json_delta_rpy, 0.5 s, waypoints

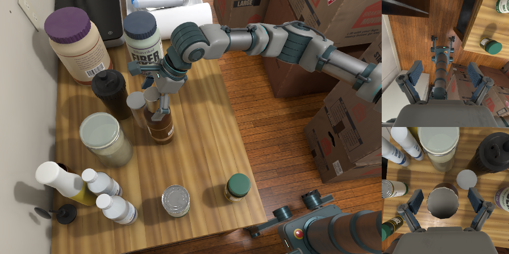R 584 -550 1146, 55 0 -84, -2 -100 -1, 96. L 451 -39 1223, 0 0 -100, 0 -100 0, 96. Base. Camera 604 -164 1750, -15 -41 -90, -93 36 -1

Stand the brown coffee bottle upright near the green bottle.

{"right": {"position": {"x": 0.4, "y": 0.7, "z": -0.3}, "rotation": {"roll": 0.1, "pitch": 0.1, "yaw": 0.0}, "grip": 0.45}, "left": {"position": {"x": 0.0, "y": 0.1, "z": -0.1}}}
